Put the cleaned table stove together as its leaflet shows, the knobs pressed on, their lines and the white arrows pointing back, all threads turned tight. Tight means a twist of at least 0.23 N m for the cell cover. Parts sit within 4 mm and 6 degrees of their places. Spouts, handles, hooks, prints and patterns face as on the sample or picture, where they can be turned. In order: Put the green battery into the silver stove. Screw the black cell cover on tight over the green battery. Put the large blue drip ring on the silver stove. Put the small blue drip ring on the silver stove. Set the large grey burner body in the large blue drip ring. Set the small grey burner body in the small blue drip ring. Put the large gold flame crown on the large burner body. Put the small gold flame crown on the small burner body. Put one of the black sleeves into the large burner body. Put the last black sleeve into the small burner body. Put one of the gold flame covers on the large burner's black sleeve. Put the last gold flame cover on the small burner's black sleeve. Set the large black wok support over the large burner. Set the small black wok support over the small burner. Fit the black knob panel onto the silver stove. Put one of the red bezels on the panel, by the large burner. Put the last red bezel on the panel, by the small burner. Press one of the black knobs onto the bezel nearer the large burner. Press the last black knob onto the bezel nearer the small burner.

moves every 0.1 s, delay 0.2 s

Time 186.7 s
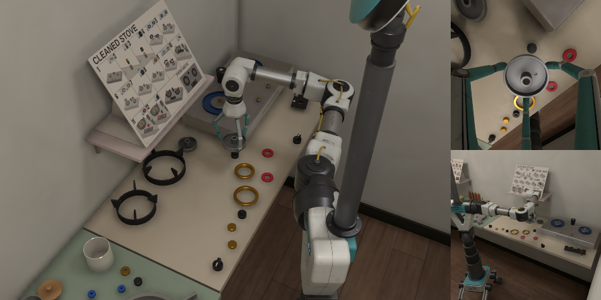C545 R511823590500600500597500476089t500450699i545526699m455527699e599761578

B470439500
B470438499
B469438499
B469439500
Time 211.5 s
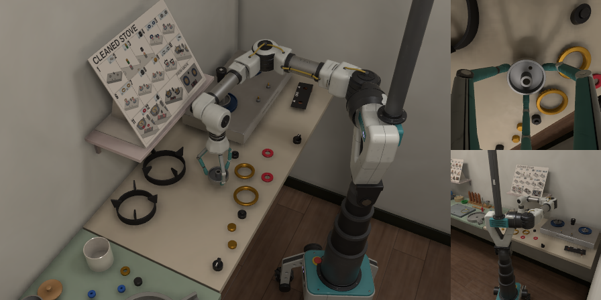C545 R494845564500600500598500479075t500457699i538522699m462523699e540760638

hold
R506497505500503500500e505496508
R512494514500507500500
R522489528500513500500
R530486540500517500500
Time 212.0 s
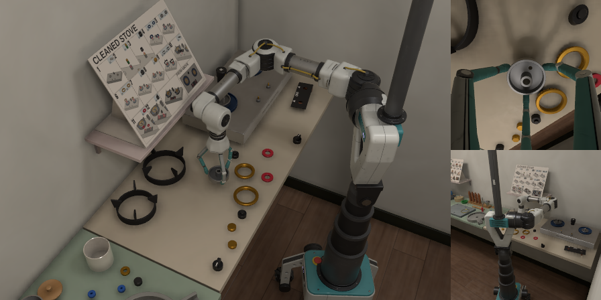C545 R495844564500600500597500477075t500457699i538522699m462523699e541760639

R535483549500520500500
R537482553500521499500
R537482556500521499500
R537482557500521499500
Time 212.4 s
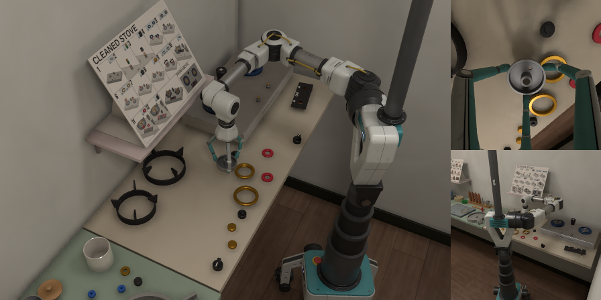C545 R504840578499600500591501460075t500457699i538522699m462523699e549757650

R535482559501521499500
R534484560501522499500
R532486561501522499500t500518497i474485494e563499537
R530487562500522500500e566501533
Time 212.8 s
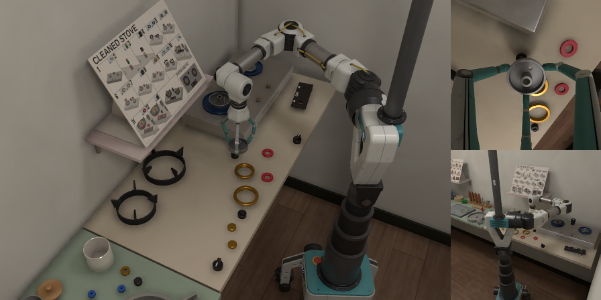C545 R515835597500600500579500439075t500457699i538522699m462523699e566756666

R528488564500521500500e567503528
R527489565500521500500
R524490566500521499500
R522490566501521499500
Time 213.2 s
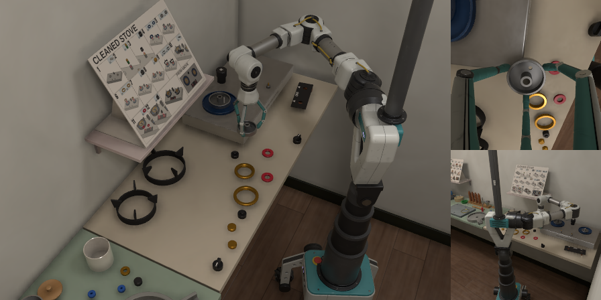C545 R524831618500600500562500422075t500457699i538523699m462523699e587756677

R520489566501521499500
R518489567501522500500
R516489568501522500500
R514489568501522500500
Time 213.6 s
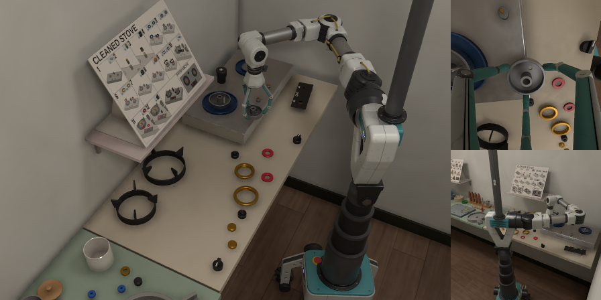C545 R531828640500600499542499409075t500457699i538523699m462523699e607759682

R512489568500521500500
R510489569500521500500
R507490569501521500500
R505489570501521500500
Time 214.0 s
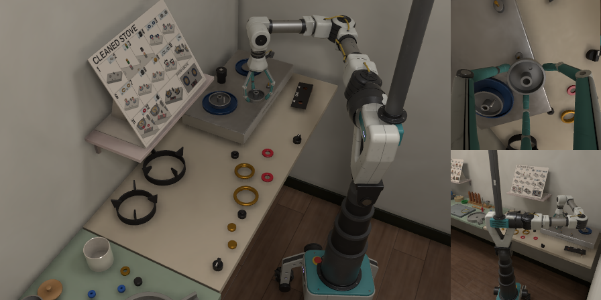C545 R535825663500600499518499402075t500457699i538523699m462523699e620761684

R503489569501522499500
R501489569501522500500
R499489569501521500500
R497489569501521500500
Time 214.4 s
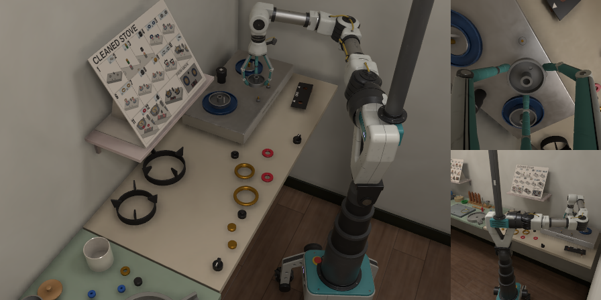C545 R536822686500600499494499400075t500457699i538523699m462523699e624761684

R495490569501521500500
R493491568501522500500
R492495567501522500500
R491500562501521500500
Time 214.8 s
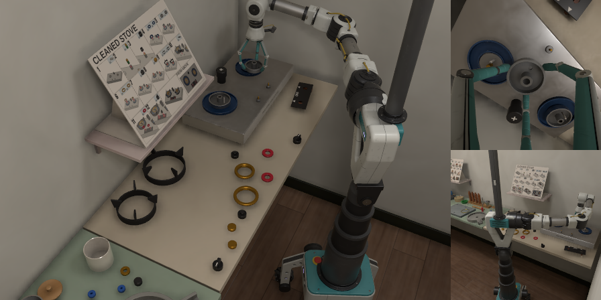C545 R534819709500600498470499405075t500457699i538523699m462523699e620760684

R493508547501517500500
R495514530502513500500
R498512515502508500500
Re494496498
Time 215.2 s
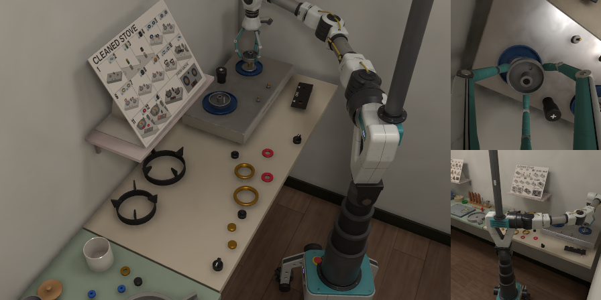C545 R531820728501600497450498414075t500457699i538523699m462523699e608759683

Re497495499
R501499498501501501500
Re496496499
hold
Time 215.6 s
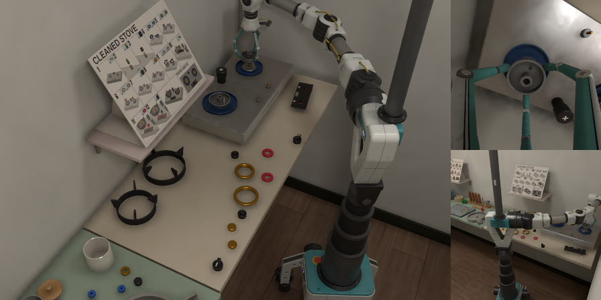C545 R530823731501600499445499416075t500457699i538523699m462523699e605759682

hold
R501498498
hold
R501499498
R501501498
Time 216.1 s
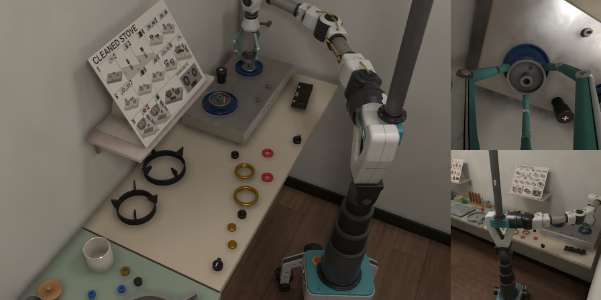C545 R530823731500600499445499417075t500457699i538523699m462523699e606758682

R501503497500499499500
R501504498
R501506498
R502508498
R502511498
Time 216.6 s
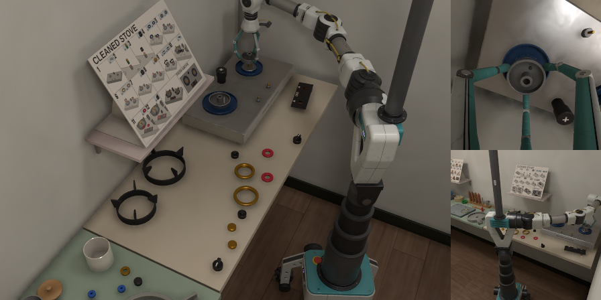C545 R530824731501600499445500416075t500457699i538523699m462523699e606759682

R502513498i474486494m527486494
R501514498
R501514498
R501513498
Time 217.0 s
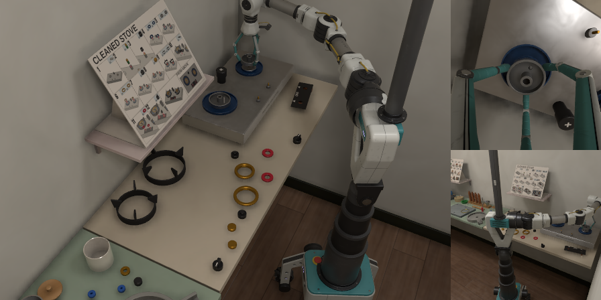C545 R531828731501600499445500416075t500457699i538523699m462523699e606760682

R502512498
R501508498
hold
hold
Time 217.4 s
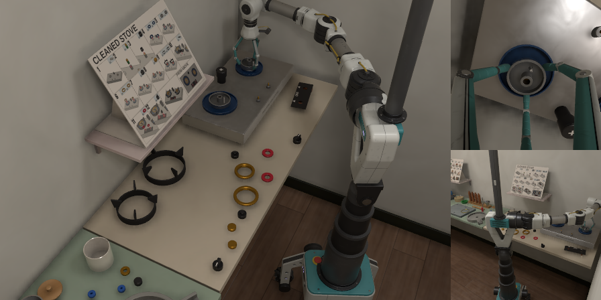C545 R530833731501600499445500416075t500457699i538523699m462523699e606761682

R501499498
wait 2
Rt500509499i486493498m513492498
R501499499t500501500i500500501m500500501
Rt500499500i501500500m499501500
Rt500498500i501500500m499501500
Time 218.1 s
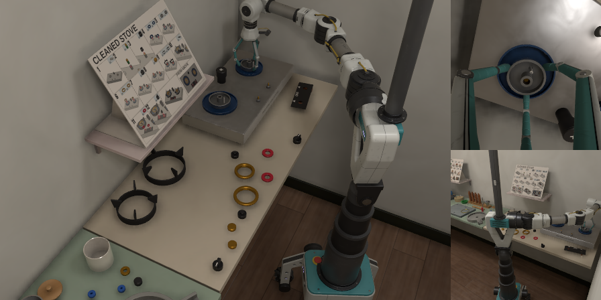C545 R530834731501600499445500416076t500457699i539523699m461523700e606761682

R501500498t500498500i501501500m499500500
Rt500498500i502501500m498501500
Rt500492500i507504500m493503500
R502498498t500491500i506503500
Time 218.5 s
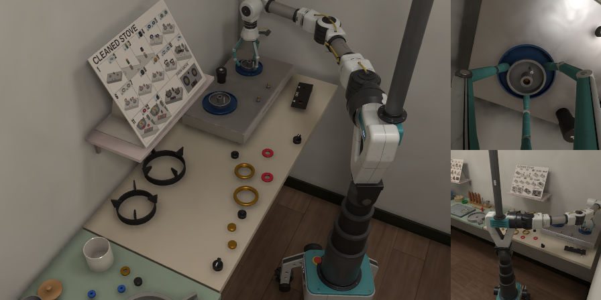C545 R530835731501600499445500416081t500454699i541524700m459525700e606761682

hold
hold
R501488498t500495500i504502500m496502500
R501478497t500492500i507504500m493504500
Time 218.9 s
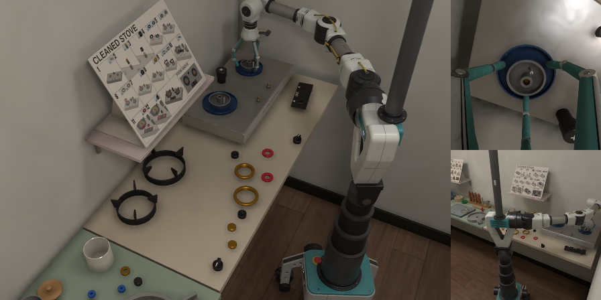C545 R531835731501600499445500416096t500446699i547527700m453528700e606761682

R500463490500499500500m494503500
R501455479500496500500
R499461460500491500500
R498474443500485500500
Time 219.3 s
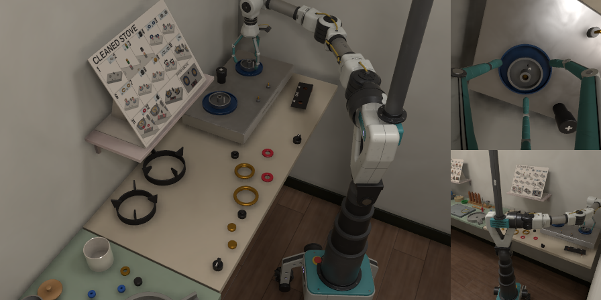C545 R530828730501600499446500416110t500438699i553531700m447531700e606760682

R498489432500482500500
R497497426500480500500
R498501424499480500500
R497502423499479500500
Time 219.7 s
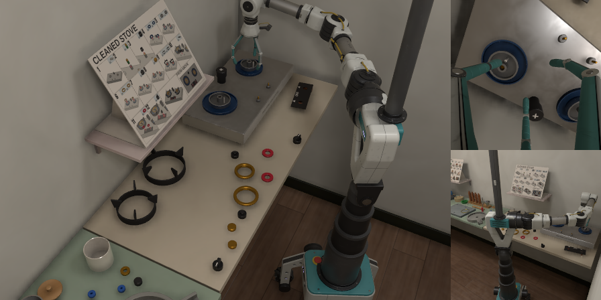C545 R529820713500600500460500408111t500438699i553531700m446531700e612759683

R497503423499479500500
R497503423499479500500
R497504423499479500500
R497503424499479500500
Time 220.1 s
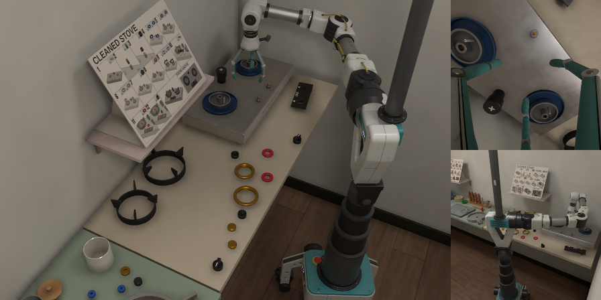C545 R528821688500600501482501402111t500438699i553531700m446531700e616760684

R497504424499479500500
R497504424499480500500
R497505424499480500500e476498498
R497506424499479500500e472497497
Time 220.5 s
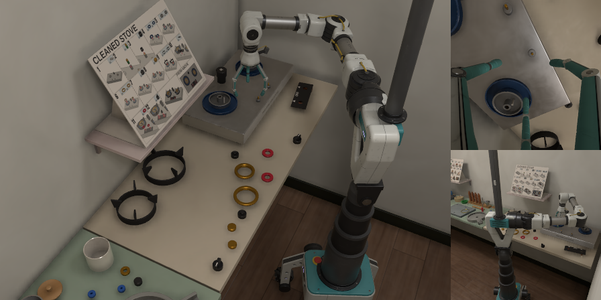C545 R527823664500600501506501400111t500438699i553531700m446531700e614760683

R497507425499479500500e468496496
R497508425499479500500
R497509425499479500500
R497509425499479500500
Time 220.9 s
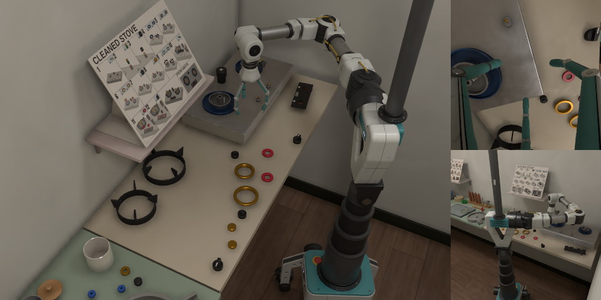C545 R525825639500600500529500404111t500438699i553531700m446531700e604759682

R497510425499480500500
R497509425499480500500
R497509425499479500500e448500477
R497509424499479500500e445498471
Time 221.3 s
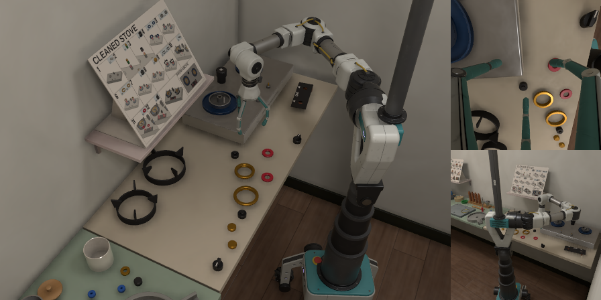C545 R524829615500600500550500414111t500438699i553531700m446531700e589759678

R498509424500479500500
R498510425500479500500
R497510425500479501500
R496510425499480501500
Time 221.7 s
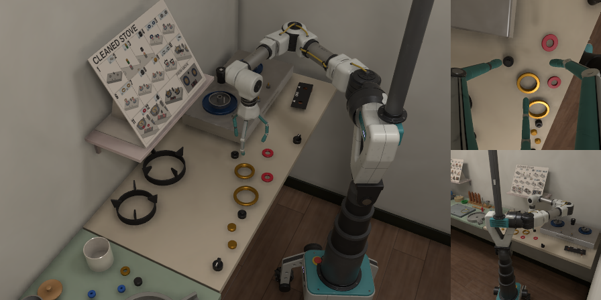C545 R523832591501600500569500428111t500438699i553531700m446531700e570759668

R497509425499480501500e450505450
R498511426499480500500e454505449
R498516429500480501500
R498522434499481501500
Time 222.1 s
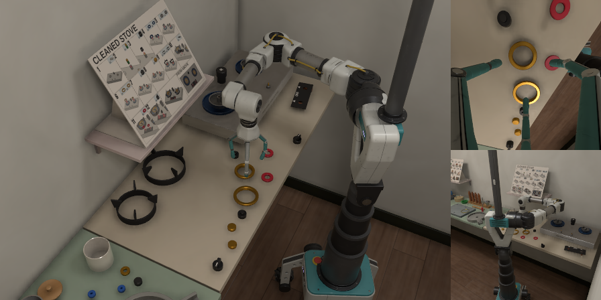C545 R522836567500600500584500446111t500438699i553531700m446531700e551761652

R499527452499485501500
R500527471499490500500
R501519487
R501510495
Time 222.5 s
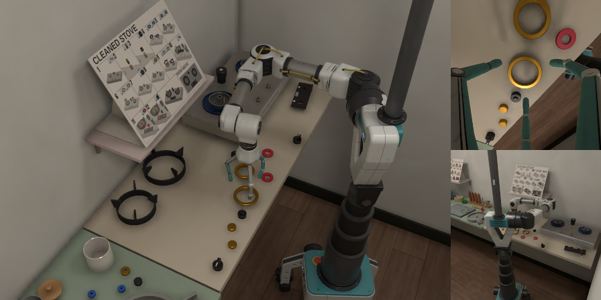C545 R521843547500600500593500464111t500438699i553531700m446531700e539764635

R501503498500499501500
hold
hold
hold
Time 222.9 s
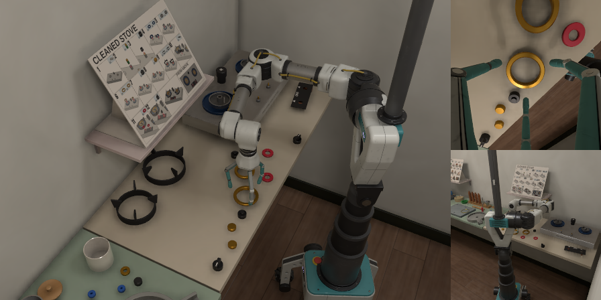C545 R521847545500600499594500467111t500438699i553531700m446531700e537766632

R500507500
R500515500
R500521500
R500520499501500500500
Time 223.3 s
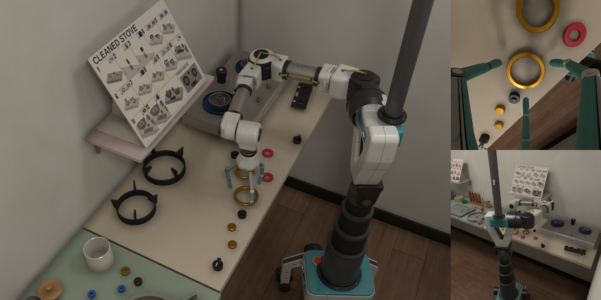C545 R521848545499600500594500467111t500438699i553531700m446531700e537767632

R500513499
hold
R501502499
hold
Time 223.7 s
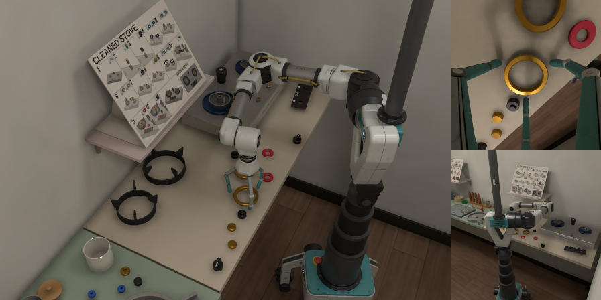C545 R520854545500600500594500467111t500438699i553531700m446531700e537770632

hold
hold
Rt500506500i496497500m504498500
hold
Rt500506500i496498500m504498500
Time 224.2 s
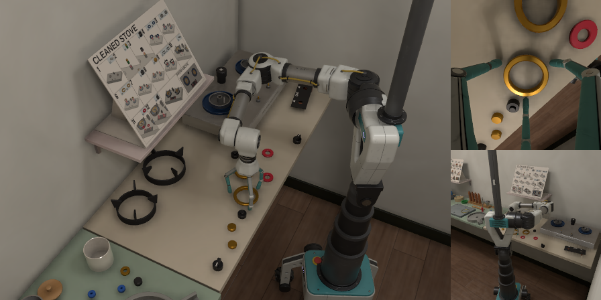C545 R520854545500600500594500467111t500438699i553531700m447531700e537770631

Rt500505500i496498500m504498500
Rt500505500i496498500m504497500
Rt500505500i496497500m504497500
Rt500505500i496497500m504497500
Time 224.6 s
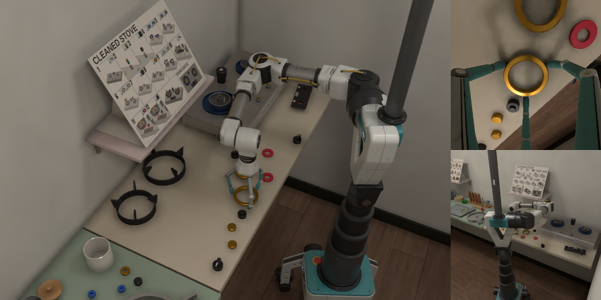C545 R520854545500600500594500467096t500447699i548528700m452528700e537770631

Rt500500501i496498500m500500499
Rt500506499i493496499m507496499
Rt500513498i485491498m516491498
Rt500519497i478487497m524486497
hold
R501495499
R501490499m522485497
R501482501i478487497
